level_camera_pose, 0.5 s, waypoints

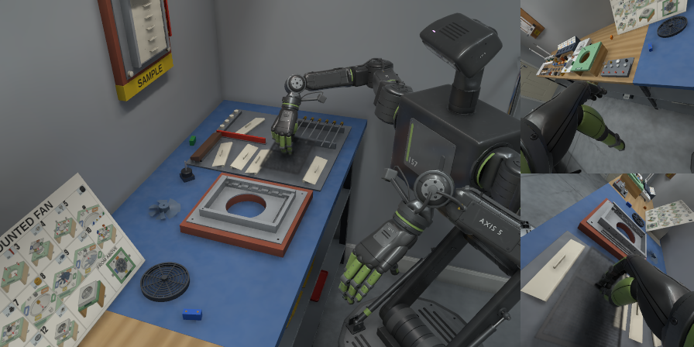R 68 879 1437, -1 100 0, -38 0 -92, 0, tips 15 39 123, 24 53 125, 7 54 124, -9 40 60, -21 39 54. L 190 710 667, 0 100 0, 91 0 41, 96, tips 15 12 123, 21 -106 124, 4 -106 125, -13 -107 122, -28 -104 102. Base. Camera 1744, -2 56 83, 100 3 0
R517720609499600500462500408000t500500500i500500500m500500500r500500500l500500500 L548677417500600500591500541096t500500500i500500500m500500500r500500500l500500500 B500500500

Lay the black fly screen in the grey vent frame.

R506712588496600502423498437000t502511496i498494498m499494497r499502497l500501498 L547678417500600500591500541096
